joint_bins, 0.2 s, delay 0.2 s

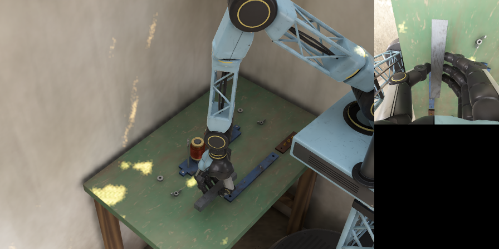R joints -49 48 -1 130 14 3 31, 366 340 909, 0 -1 -100, 100 7 0, 22, tips 0 -23 175, 30 23 178, 0 23 178, -30 23 178. Torso joints 700. Camera -345 1143 2269, 52 -49 -70, -69 -72 -1

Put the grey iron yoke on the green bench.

123 143 129 116 131 125 131 13 128 128 128 128 128 128 128 128 128 128 128 128 128
